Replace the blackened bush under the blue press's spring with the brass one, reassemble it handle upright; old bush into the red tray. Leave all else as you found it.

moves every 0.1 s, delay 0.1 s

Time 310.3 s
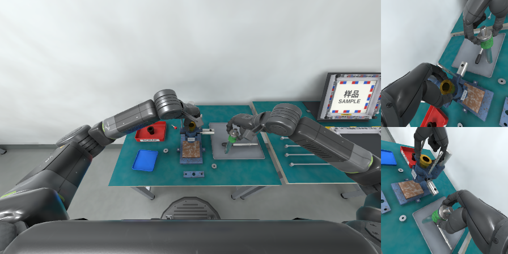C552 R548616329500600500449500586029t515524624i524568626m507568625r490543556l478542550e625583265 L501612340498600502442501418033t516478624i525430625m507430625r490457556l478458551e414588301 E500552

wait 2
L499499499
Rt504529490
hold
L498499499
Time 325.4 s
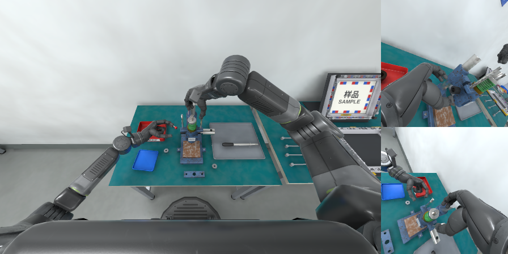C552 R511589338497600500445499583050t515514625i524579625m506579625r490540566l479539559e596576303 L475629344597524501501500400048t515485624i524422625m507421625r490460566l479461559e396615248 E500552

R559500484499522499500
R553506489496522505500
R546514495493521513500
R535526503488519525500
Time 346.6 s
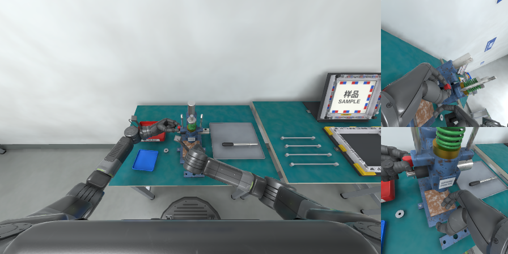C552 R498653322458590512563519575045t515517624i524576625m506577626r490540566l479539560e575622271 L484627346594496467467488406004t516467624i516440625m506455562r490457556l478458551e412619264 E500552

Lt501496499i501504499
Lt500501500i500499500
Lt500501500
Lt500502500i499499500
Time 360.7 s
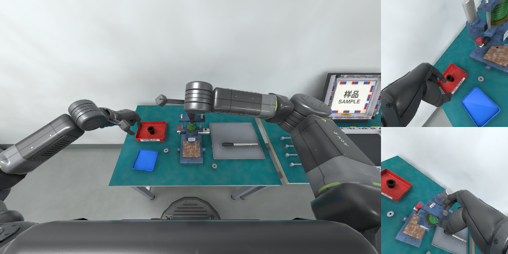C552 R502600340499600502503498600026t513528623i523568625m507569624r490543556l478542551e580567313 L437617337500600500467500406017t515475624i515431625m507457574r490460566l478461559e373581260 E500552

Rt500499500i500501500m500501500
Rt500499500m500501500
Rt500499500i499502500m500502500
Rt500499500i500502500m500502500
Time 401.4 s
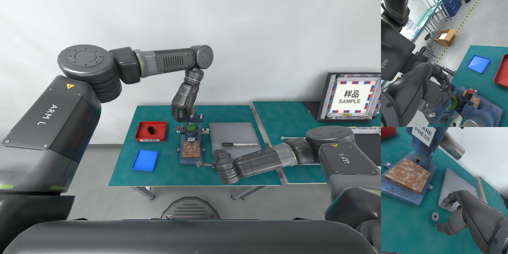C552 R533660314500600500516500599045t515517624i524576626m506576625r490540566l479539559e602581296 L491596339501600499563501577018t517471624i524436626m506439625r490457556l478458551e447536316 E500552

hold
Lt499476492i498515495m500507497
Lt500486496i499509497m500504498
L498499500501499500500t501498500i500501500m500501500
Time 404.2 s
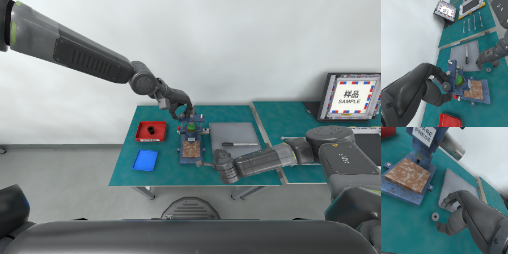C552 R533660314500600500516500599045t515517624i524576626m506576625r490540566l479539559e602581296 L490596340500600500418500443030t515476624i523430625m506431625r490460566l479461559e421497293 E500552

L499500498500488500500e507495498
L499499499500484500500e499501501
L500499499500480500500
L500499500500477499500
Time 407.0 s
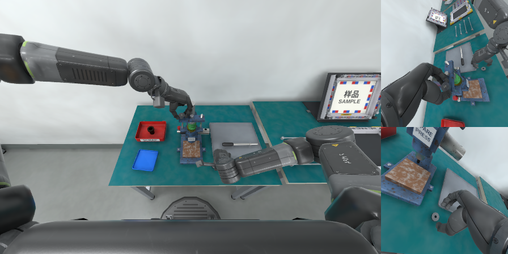C552 R534660314500600500516500599045t515517624i524576626m506576625r490540566l479539559e602581296 L491596339500600500406500467018t516469624i523436625m506436625r491460558l479460553e401527300 E500552

L501499499501541500500r499499498l500499498e500564515
L500499500500548500500e515560518
L500499500500554500500
L501499499500558500500t500477491r500498499l500499499
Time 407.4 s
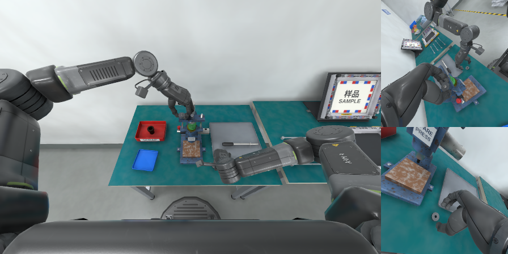C552 R534659314500600500516500599045t515517624i524576626m506576625r490540566l479539559e602581296 L490596340500600500402500521018t516469624i523436625m506435625r490459557l478459551e402545305 E500552

L501499499501560500500e552505523
L501499499500561500500e555494519
L501499498500561500500
L502499498501561500500e555490511
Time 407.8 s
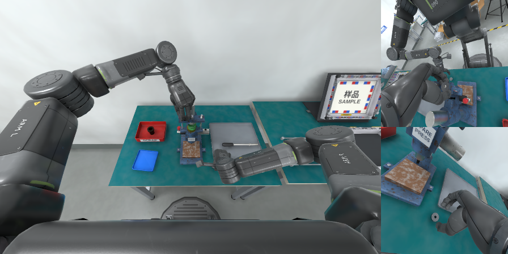C552 R533660314500600500516500599045t515517624i524576626m506576625r490540566l479539559e602581296 L490596340501600499460501592018t516469624i523436625m506435625r490458556l478458551e426550315 E500552

L502499498501562501500e554475507
L501499498501561501500e549465502
L501499498501561501500e539470498
L501499498501552501500e527476496
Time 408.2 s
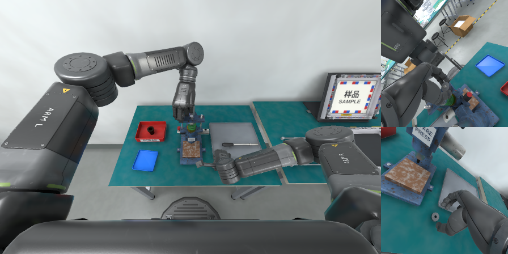C552 R533660314500600500516500599045t515517624i524576626m506576625r490540566l479539559e602581295 L490597340501600499534501594018t516470624i523437625m506436625r490458556l478458551e441542316 E500552

L500499498501530501500
Lt498476491m500511496r500499500
L499499498501502501500
hold
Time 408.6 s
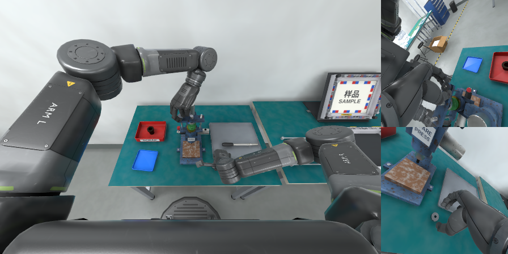C552 R533660314500600500516500599045t515517624i524576626m506576625r490540566l479539559e602581295 L491596340501600499566501575018t517470624i524436625m506436625r490457556l478458551e448536315 E500552

Lt498485495i499506498m500507497
Lt500497500i500501500m500501500
Lt500501500i500499500m500499500
Lt500501500i500498500m500498500
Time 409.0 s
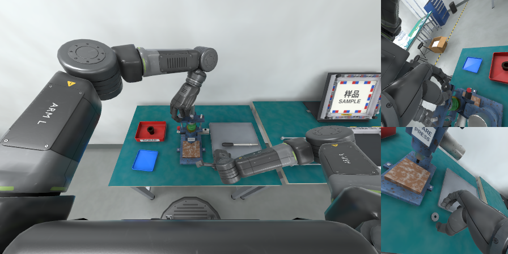C552 R533660314500600500516500599045t515517624i524576626m506576625r490540566l479539559e602581296 L491596339500600498566501575021t518472625i524436625m507435626r490457556l478458551e448536315 E500552

Lt500501500i500498500m500498500
Lt499501500i500497500m500497500
Lt498504500i500496500m500496500r500501502l500501502
Lt497504499r500503504l500501503
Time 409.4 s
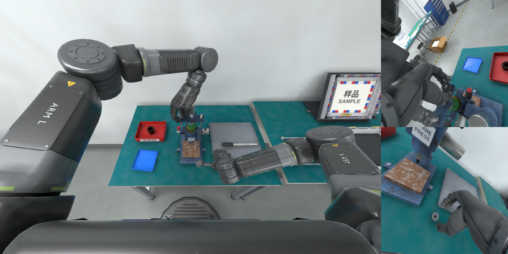C552 R533660314500600500516500599045t515517624i524576626m506576625r490540566l479539559e602581296 L491596340500600499566501575027t517474625i524432625m507432625r490457556l478459551e448536316 E500552

Lt498503500r500504505l501502506
Lt499501500r500501506l500500504
Lr500500504l500500502
Lr500499503l500500502
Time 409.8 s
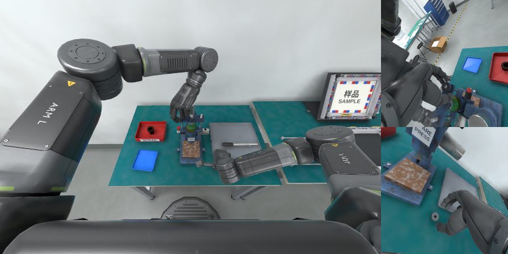C552 R533660314500600500516500599045t515517624i524576626m506576625r490540566l479539559e602581296 L491596340500600499566501575032t515477624i524430625m507430625r490460563l478460556e448536316 E500552

Lr500500502
Lr500500502
Ll501500501
R499501499 L499495499500494500500l501500501
R499508499 L499486499500479500500
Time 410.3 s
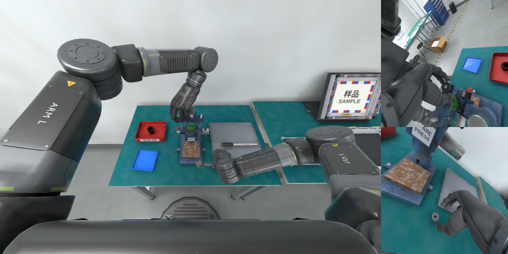C552 R533660314500600500516500599045t515517624i524576626m506576625r490540566l479539559e602581296 L491596340500600499566501575032t515477624i524430625m507430625r490460566l479460558e448536316 E500552

R498515499 L497480499500465500500l500501501e485494498
R498517498 L492482498500456500500e475494499
R498517498 L488488497501453500500e463497498
R498517498 L483493496500450499500e451497495
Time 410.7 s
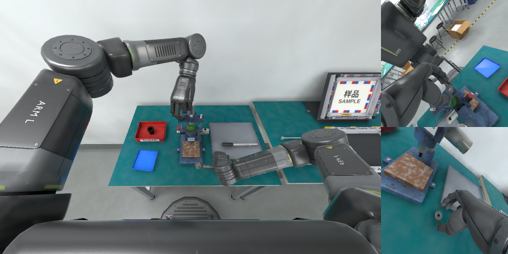C552 R533667314500600500516500599045t515517624i524576626m506576625r490540566l479539559e600585295 L488590339499600500512500599032t515477624i524430625m507430625r490460566l479461559e438534315 E500552

R499514499 L481495496500449499500e444496490
R499507499 L480496496500447500500e440494484
L481497496500448500500e441494479
R500499499 L481497496500448500500e441493473
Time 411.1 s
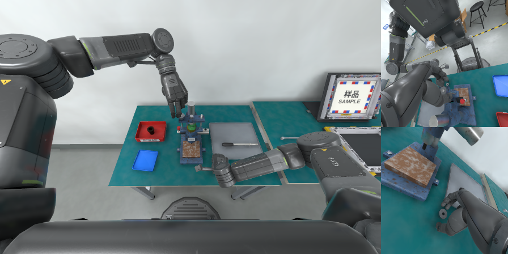C552 R533671314500600500516500599045t515517624i524576626m506576625r490540566l479539559e599587295 L481588338500600500442500582032t515477624i524430625m507430625r490460566l479461559e415532309 E500552

L481497496500447499500e443491468
L481497496500447499500e448488464
L481502494500448500500e455486462
L482513490500450500500e462486462
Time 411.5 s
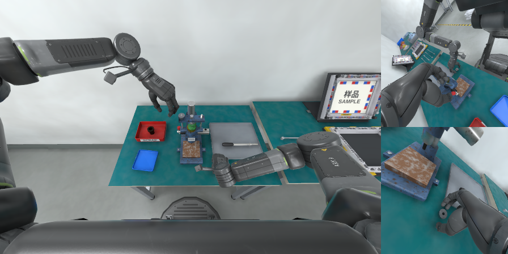C552 R533671314500600500516500599045t515517624i524576626m506576625r490540566l479539559e599587295 L473588337500600500402500520032t515477624i524430625m507430625r490460566l479461559e394527295 E500552

L483522487500453500500e472484465
L486522487500459500500e484479472
L488519488501464500500e498469479
L489516490501468500500e509464486
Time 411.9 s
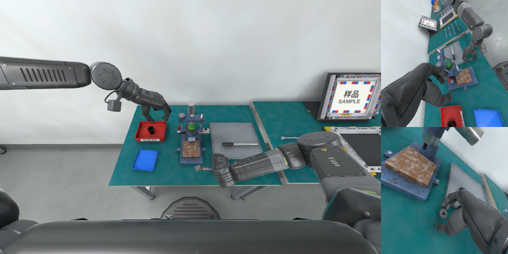C552 R533671314500600500516500599045t515517624i524576626m506576625r490540566l479539559e600587295 L467597332499600500408500461032t515477624i524430625m507430625r490460566l479461559e387518283 E500552

L491514491500474500500e508475491
L492512492499478500500e500494495
L493511493499480500500e491511497
L493510494500480500500e484524498
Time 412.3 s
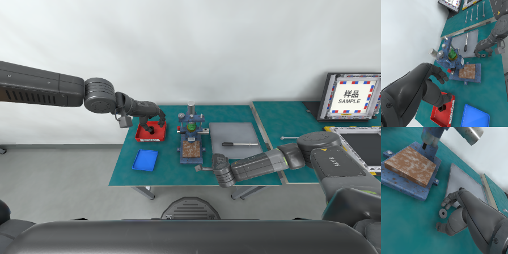C552 R533671314500600500516500599045t515517624i524576626m506576625r490540566l479539559e599587295 L463603329500600499426499433032t515477624i524430625m507430625r490460566l479461559e386514280 E500552

L490515492500474500500e477542498
L486522489501463500500e475557500
L482526487501454500500e484562505
L481526487501450500500e498549514
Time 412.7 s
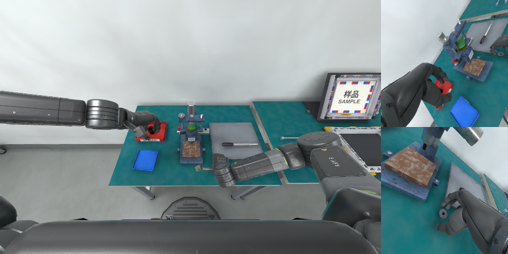C552 R533671314500600500516500599045t515517624i524576626m506576625r490540566l479539559e600587295 L458612325500600499466500406032t515477624i524430625m507430625r490460566l479461559e378534281 E500552

L485520490501461500500e507530516
L494509495501480501500
hold
hold
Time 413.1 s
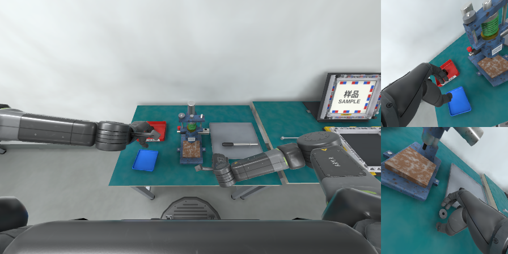C552 R533671314500600500516500599045t515517624i524576626m506576625r490540566l479539559e599587295 L454617322500600501501501400032t515477624i524430625m507430625r490460566l479461559e380542285 E500552

hold
hold
hold
L501500499
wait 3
Re501503497
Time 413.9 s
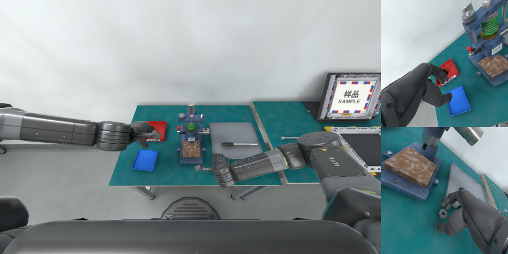C552 R533671314500600500516500599045t515517624i524576626m506576625r490540566l479539559e599587295 L454617322500600500501500400032t515477624i524430625m507430625r490460566l479461559e380542285 E500552

Re505510489
Re508516482
Re509518479
Re507516481
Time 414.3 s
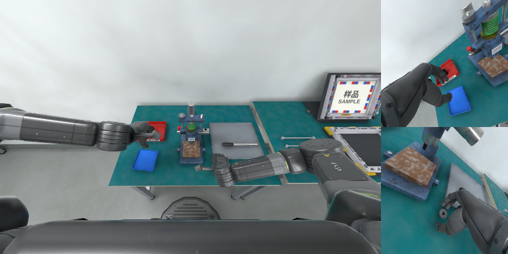C552 R533671314500600500516500599045t515517624i524576626m506576625r490540566l479539559e602592289 L454617322500600500501500400032t515477624i524430625m507430625r490460566l479461559e380542285 E500552

hold
hold
hold
Rt500502500i500497500m500498500
Rt500505500i500494500m500495500
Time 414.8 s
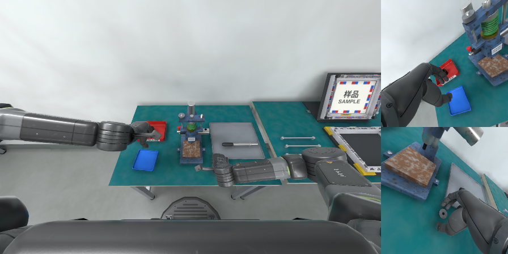C552 R533671314500600500516500599044t515517624i524576626m506576625r490540566l479539559e603594287 L454617322500600500501500400032t515477624i524430625m507430625r490460566l479461559e380542285 E500552

Ri500494500
Rt500504500i500493500m500495500
Rt500504500i500493500m500495500
Rt500504500i500493500m500495500
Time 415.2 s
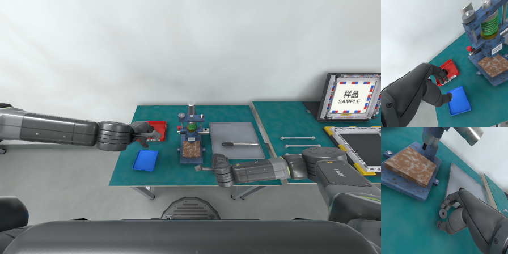C552 R533671314500600500516500599031t515522624i524567626m506569625r490540566l479539559e603594287 L454617322500600500501500400032t515477624i524430625m507430625r490460566l479461559e380542285 E500552

Rt500504500i500493499m500495500
Rt500504500i500493499m500495500
Rt500504500i500494500m500495500
Rt500499500i499500500m500495500
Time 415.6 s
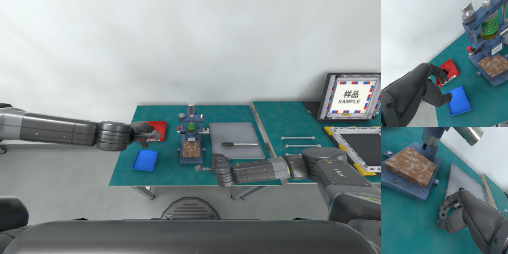C552 R533671314500600500516500599022t515526625i524561626m506563626r490540566l479539559e603594287 L454617322500600500501500400032t515477624i524430625m507430625r490460566l479461559e380542285 E500552

Rt500504499i499498499m500499499
Rt501513497i499494498m500496498r500501498l500501499
Rt502518495i499492497m499495497r500500497l501500497
Rt502516496m499493497r500500497l501500497
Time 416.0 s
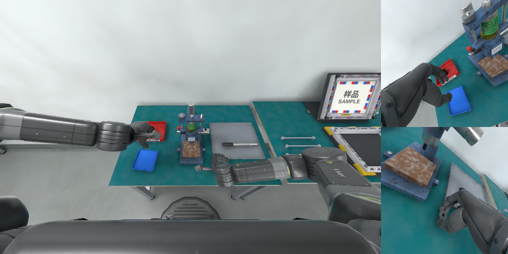C552 R533671314500600500516500599019t515527624i524560625m506563625r490540564l479539558e603594287 L454617322500600500501500400032t515477624i524430625m507430625r490460566l479461559e380542285 E500552

R500498500i498492497r500500497l501501497
R500486500t501515496m500492497r500500497l501501498
R501471500500499500500t501516496r500500497l500500498
R505459505500488500500i499491498r500500497l500500498
